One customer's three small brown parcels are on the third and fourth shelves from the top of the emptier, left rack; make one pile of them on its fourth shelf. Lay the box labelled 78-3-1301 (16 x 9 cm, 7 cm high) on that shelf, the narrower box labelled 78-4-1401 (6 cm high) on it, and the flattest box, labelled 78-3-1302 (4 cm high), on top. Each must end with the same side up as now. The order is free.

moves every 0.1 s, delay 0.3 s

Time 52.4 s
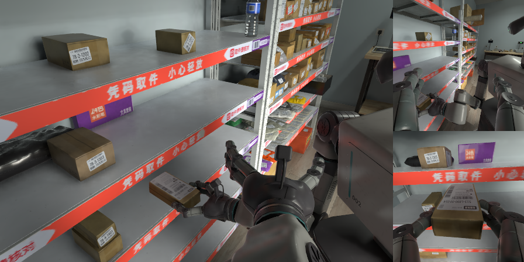C528 R492639402418520553554500584072t500455645i512544647m488543647e602681424 L535566347521507598598503479126t500575645i512426647m488426647e571640272

R457506501
R457503505500501501500
R458502507
R458502507500502500500
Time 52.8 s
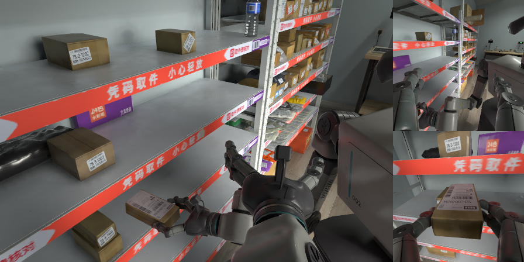C528 R477647395412520542543499590072t500455645i512544647m488543647e594679425 L535566347521507598598503479126t500575645i512426647m488426647e571640272

R458502507500502500500e467485495
R458502507500502500500e466483496
R459502508500502501500e468481496
R459502507500502501500e468479493
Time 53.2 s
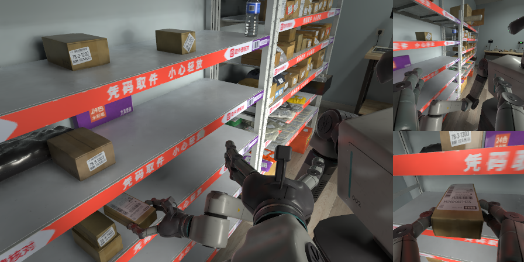C528 R459650397412520544545499589072t500455645i512544647m488543647e583675422 L535566347521507598598503479126t500575645i512426647m488426647e571640272

R459502506500502500500e468477493
R462502506500502500500e469476493
R469500505e474478495
R479499504500501500500
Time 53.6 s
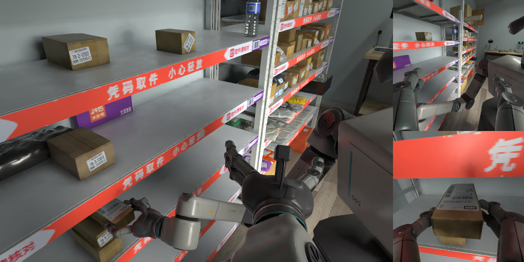C528 R441651399414520547548500588072t500455645i512544647m488543647e571668420 L535566347521507598598503479126t500575645i512426647m488426647e571640272

R491499502
hold
hold
hold
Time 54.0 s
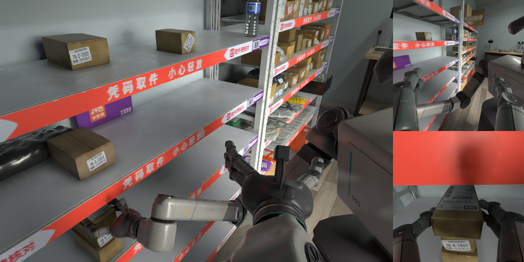C528 R429653401415520549550499587072t500455645i512544647m488543647e561660418 L535566347521507598598503479126t500575645i512426647m488426647e571640272

R501498502
hold
R501498502
R501498503
hold
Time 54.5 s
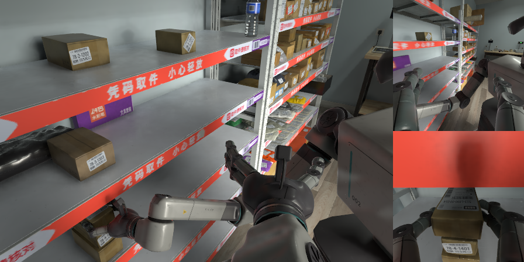C528 R427653401415520549550499586072t500455645i512544647m488543647e560659418 L535566347521507598598503479126t500575645i512426647m488426647e571640272

hold
hold
R501498501500500501500
R501500500499501501500
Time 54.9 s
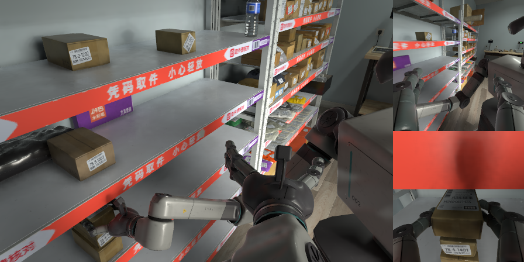C528 R427653402415520549550499586072t500455645i512544647m488543647e560659418 L535566347521507598598503479126t500575645i512426647m488426647e571640272

R501503500
R502504500
R502503500
R502503500
R501503500
R501504501
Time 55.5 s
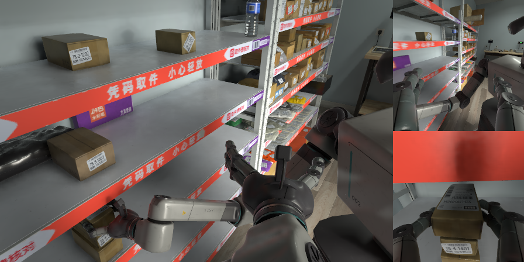C528 R427654401416520550551500586072t500455645i512544647m488543647e561659418 L535566347521507598598503479126t500575645i512426647m488426647e571640272

R501503501
R501503501
R501503501
hold
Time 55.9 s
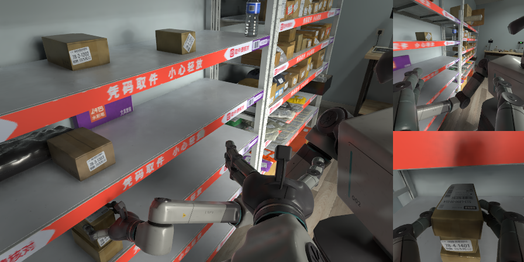C528 R427656401416520550551500586072t500455645i512544647m488543647e561660418 L535566347521507598598503479126t500575645i512426647m488426647e571640272

R501498501
hold
hold
hold
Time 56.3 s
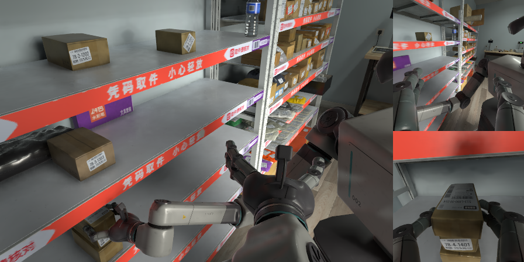C528 R427657401416520550551500586072t500455645i512544647m488543647e561660418 L535566347521507598598503479126t500575645i512426647m488426647e571640272

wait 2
Rt500523498i500476496m500478496
Rt500507500i500493500m500493500
Rt500499500i500501500m500501500
Rt500499500i500501500m500501500
Rt500499500i500501500m500501500
Rt500499500i500501500m500501500
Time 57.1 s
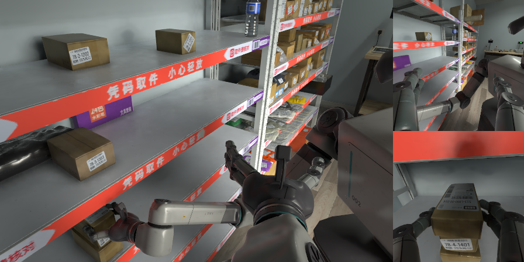C528 R427657401416520550551500586076t500453645i512546647m488545647e561660418 L535566347521507598598503479126t500575645i512426647m488426647e571640272

Rt500495500i500505500m500505500
Rt500489500i500512499m500512499
Rt500488500m500512499
Rt500493501i500507500m500508500
Rt500498500
hold
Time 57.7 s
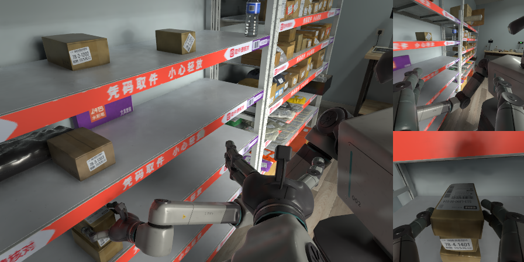C528 R427657401416520550551500586088t500446645i512552647m488551647e561660418 L535566347521507598598503479126t500575645i512426647m488426647e571640272

hold
hold
hold
hold
hold
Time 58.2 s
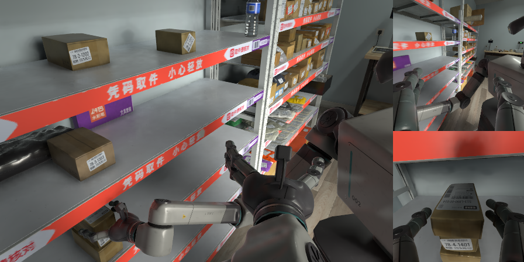C528 R427657401416520550551500586102t500440645i512559647m488559647e561660418 L535566347521507598598503479126t500575645i512426647m488426647e571640272

hold
hold
R502499500
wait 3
R508497497t500497501i500503500m500502500
R516497492t500492501i500508500m500508500
R524496487t500487500i500513500m500513500
R528496485t500491501i500512500m500512500
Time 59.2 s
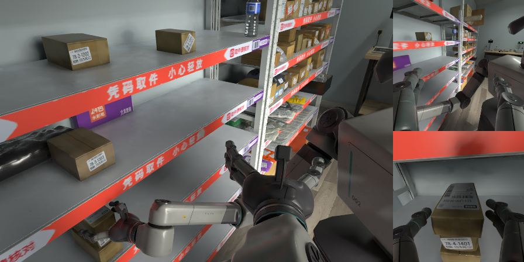C528 R427657401416520550551500586102t500440645i512559647m488559647e561660417 L535566347521507598598503479126t500575645i512426647m488426647e571640272

R530496483t500493500
R531497482m500502500
R534497478
R538498475e519509492
